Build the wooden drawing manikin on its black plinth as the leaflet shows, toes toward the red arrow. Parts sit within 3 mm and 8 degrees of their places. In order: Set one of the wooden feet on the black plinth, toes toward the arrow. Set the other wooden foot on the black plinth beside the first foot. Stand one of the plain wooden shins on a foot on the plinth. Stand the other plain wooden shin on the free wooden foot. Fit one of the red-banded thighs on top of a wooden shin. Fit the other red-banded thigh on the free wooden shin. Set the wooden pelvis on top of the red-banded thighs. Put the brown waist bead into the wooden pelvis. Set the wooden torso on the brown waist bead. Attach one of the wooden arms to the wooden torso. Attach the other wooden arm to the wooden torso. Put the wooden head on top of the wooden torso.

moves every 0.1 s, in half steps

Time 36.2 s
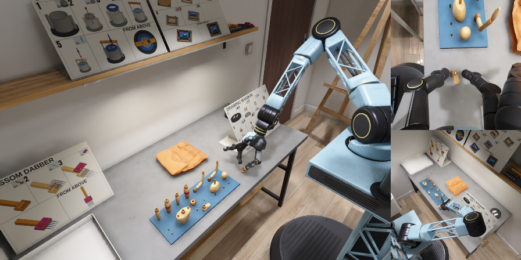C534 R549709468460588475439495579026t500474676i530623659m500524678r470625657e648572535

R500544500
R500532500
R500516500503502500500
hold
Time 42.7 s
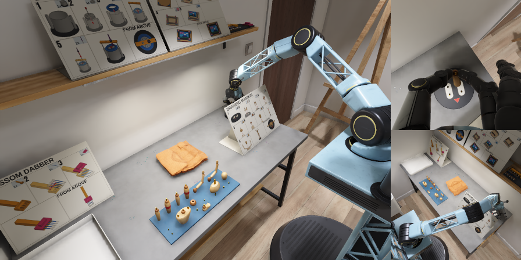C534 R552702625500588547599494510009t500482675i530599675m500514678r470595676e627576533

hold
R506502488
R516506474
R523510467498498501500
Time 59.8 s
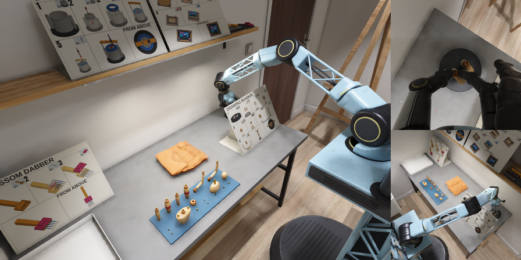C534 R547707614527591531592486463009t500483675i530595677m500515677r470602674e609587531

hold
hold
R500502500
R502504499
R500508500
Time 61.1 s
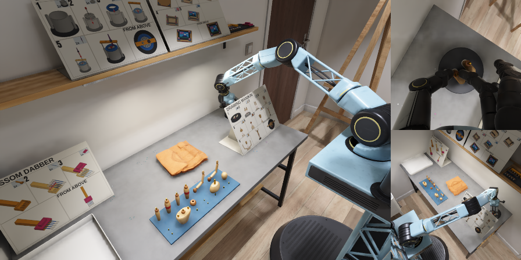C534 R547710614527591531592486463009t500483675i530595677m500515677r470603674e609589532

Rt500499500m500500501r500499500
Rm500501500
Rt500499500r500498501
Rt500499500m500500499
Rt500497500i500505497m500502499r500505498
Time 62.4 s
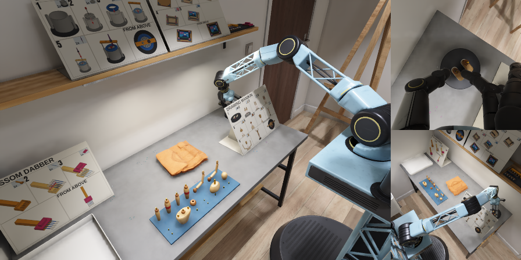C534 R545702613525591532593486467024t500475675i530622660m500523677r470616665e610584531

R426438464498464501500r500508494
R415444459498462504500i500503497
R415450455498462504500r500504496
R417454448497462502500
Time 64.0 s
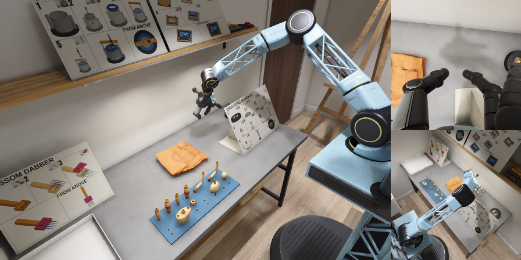C534 R496679546483594529570491570031t500472675i530622659m500526678r470624657e608557515

R468494395494462499500
R469494397496460501500
R469496397496460501500
R469496397496462498500
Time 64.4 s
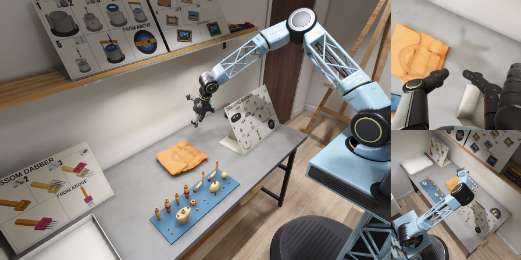C534 R489678523476595521547492588031t500472675i530622659m500526678r470624657e607555514

R468496395496462498500
R468494395496462498500
R468494395496462498500
R468496395496462498500
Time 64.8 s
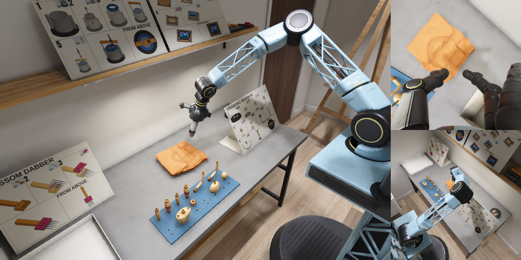C534 R483677501474596513521493598031t500472675i530622659m500526678r470624657e602557512

R467496394497466500500
R468494395497472500500
R470496394497482500500e455502470
R469500393
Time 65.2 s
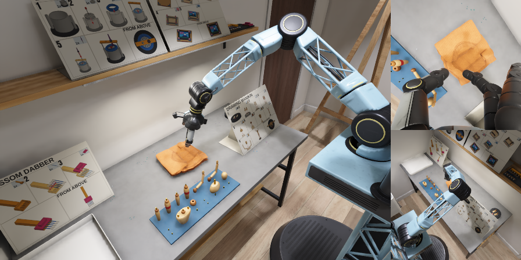C534 R476676478473596505500494600031t500472675i530622659m500526678r470624657e594559508

R471504389
R474506389
R476512392
R479518393
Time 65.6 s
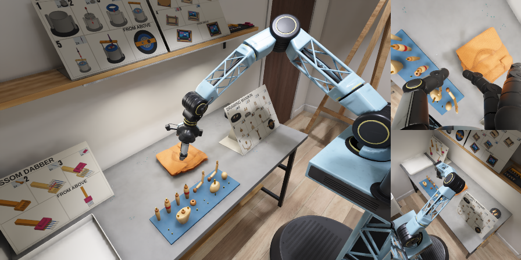C534 R470678455473596505500495600031t500472675i530622659m500526678r470624657e582558498

R480526392
R483532392
R487538397
R490540402
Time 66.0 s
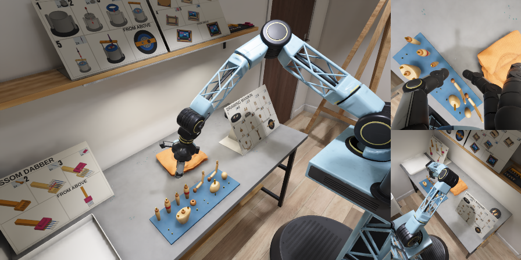C534 R467684433473596505500495600031t500472675i530622659m500526678r470624657e570562487

R494538414
R495538430
R498538455
R498534477
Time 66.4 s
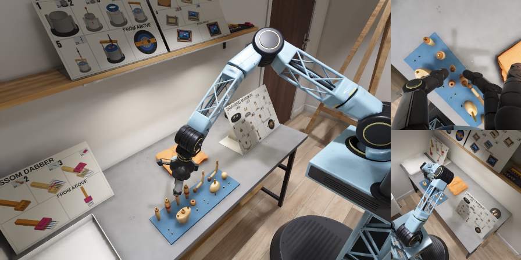C534 R466693417473596505500495600031t500472675i530622659m500526678r470624657e561566478

R500522493
hold
hold
hold
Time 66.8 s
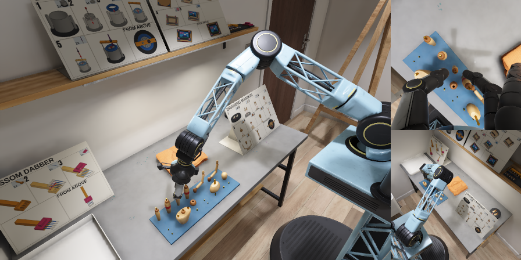C534 R465696417472596505500495600031t500472675i530622659m500526678r470624657e560568477

hold
R500516500
R500532500
R499546498
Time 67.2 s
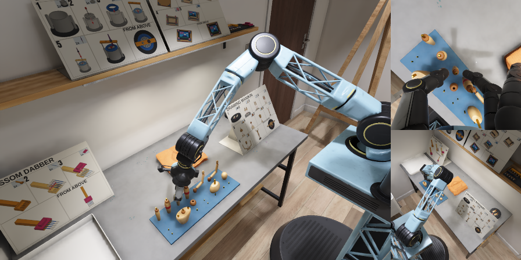C534 R465700416473596505500495600031t500472675i530622659m500526678r470624657e558570477

R498546501
R501540502
R500528500
R500514500
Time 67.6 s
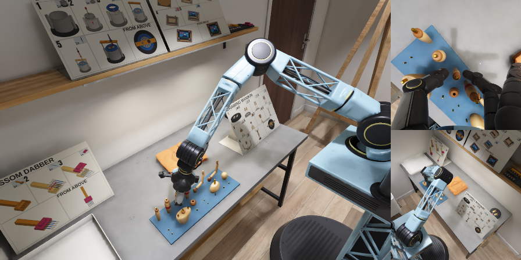C534 R465708416472596505500495600031t500472675i530622659m500526678r470624657e556574476

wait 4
Rt500501500i500503497
Rt500504500m500496500
hold
Rt500504500i500503497
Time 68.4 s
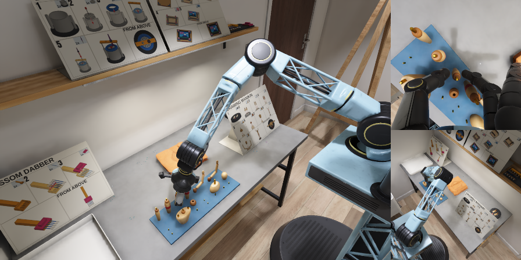C534 R465708417472596505500495600024t500475675i530621660m500523677r470624657e555575476

Rt500504500m500496500
Rt500504500
Rt500504501m500496501
Rt500504500m500496500
Rt500504500m500496500
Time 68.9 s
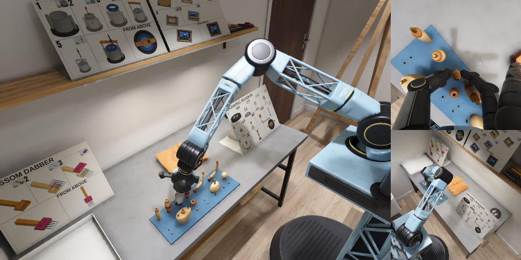C534 R465708417472596505500495600016t500479676i530620661m500519678r470624657e555575476

Rt500503499m500496498
Rt500508497i500501499m500487495r500495505
Rt500513495i500497502m500479491r500493506
R500496500t500514494i500494505m500477490r500493506
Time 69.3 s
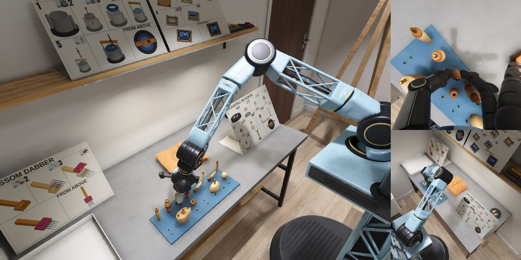C534 R465708417472596505500495600013t500481676i530616664m500517677r470620661e555575476

R500476500t500515494i500493505r500492506
R502452506i500495503r500492506
R503438532500504500500i500496503r500492506
R503434564500508500500i500494504r500492505
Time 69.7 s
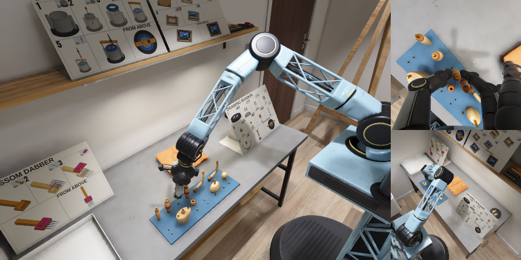C534 R465698421472596506502495600013t500481675i530610669m500517677r470611668e559570478

R504442590500510500500i500494504r500492505
R506450599500512500500i500498501r500493504
R506458603499512498500i500499501r500493504
R507462605499512498500i500499501r500494503
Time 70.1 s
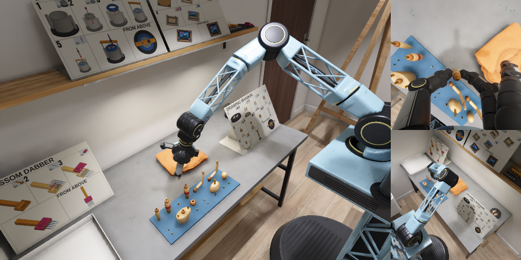C534 R466688442473596507510495599013t500481675i530606671m500517677r470602673e569563488

R510466608500512500500
R514468607502512499500i500502499r500496502
R519472607502512499500
R521478607500510500500
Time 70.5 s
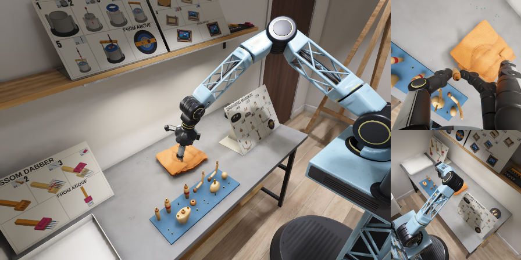C534 R469681464474596510519495598013t500481675i530606672m500517677r470597675e580559497

R527480608500512500500
R530482609500512500500
R531484607502512499500
R536488607502512499500
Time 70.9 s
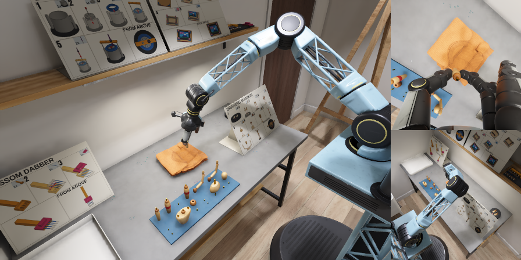C534 R476678487475596512527495596013t500481675i530606672m500517677r470597676e591558505

R537490606500512500500
R537490606500512500500
R537492606500512500500
R539492605502512499500
